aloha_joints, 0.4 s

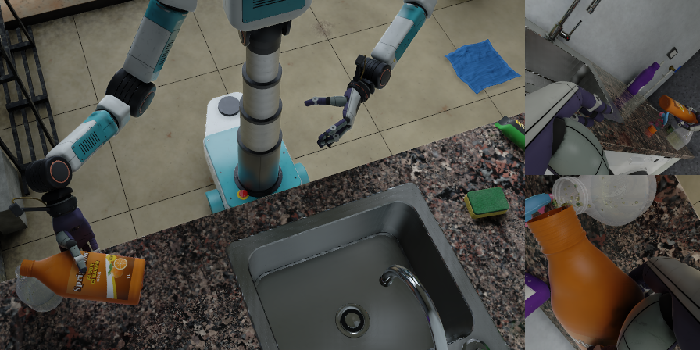R joints 15 32 40 79 51 -74 123, 528 -605 1080, 98 20 -3, 0 -16 -99, 54, tips 16 13 123, 22 82 123, 4 82 123, -12 81 119, -28 74 107. L joints 1 56 -52 120 15 11 102, 307 29 1029, -11 -98 -14, -99 11 0, 93, tips 15 10 122, 21 -104 119, 4 -105 123, -13 -106 120, -28 -101 99. Torso joints 568. Camera 1021 -416 2249, -44 19 -88, 35 94 2
[0.020, 0.984, -0.908, 2.092, 0.266, 0.192, 1.782, 1.00, 0.015, 0.010, 0.122, 0.021, -0.104, 0.119, 0.004, -0.105, 0.123, -0.013, -0.106, 0.120, -0.028, -0.101, 0.099, 0.270, 0.559, 0.702, 1.377, 0.889, -1.294, 2.138, 0.58, 0.016, 0.013, 0.123, 0.022, 0.082, 0.123, 0.004, 0.082, 0.123, -0.012, 0.081, 0.119, -0.028, 0.074, 0.107, 0.568]

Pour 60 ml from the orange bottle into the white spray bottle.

[0.017, 0.985, -0.907, 2.092, 0.266, 0.194, 1.782, 1.00, 0.015, 0.009, 0.122, 0.021, -0.104, 0.119, 0.004, -0.105, 0.123, -0.013, -0.106, 0.120, -0.028, -0.101, 0.099, 0.263, 0.562, 0.693, 1.385, 0.873, -1.291, 2.140, 0.42, 0.021, 0.064, 0.101, 0.020, 0.047, 0.116, 0.004, 0.060, 0.118, -0.012, 0.075, 0.118, -0.027, 0.069, 0.107, 0.568]
